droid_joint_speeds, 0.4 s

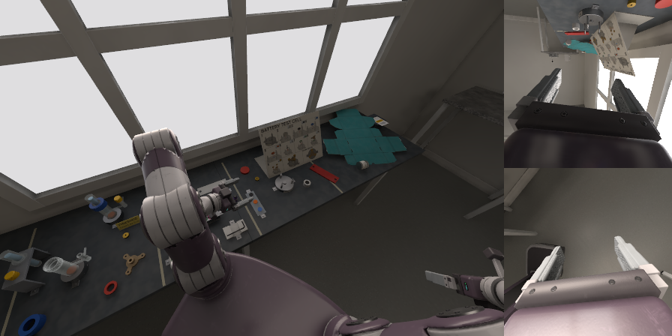R joints 54 26 22 100 46 28 67, 370 -488 191, 38 5 -92, 30 -95 7, 94. L joints 51 16 53 120 -75 -75 -19, 374 243 227, 85 -43 -29, 49 86 15, 94. Torso joints 825. Base. Camera 12 32 839, 60 28 -75, 42 -91 0

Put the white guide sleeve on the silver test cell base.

[0.03, 0.04, -0.04, -0.04, 0.15, 0.09, 0.26, 0.00, 0.00, 0.00, 0.00, 0.00, 0.00, 0.00, 0.00, 0.00, 0.000, 0.000, 0.000, 0.000]
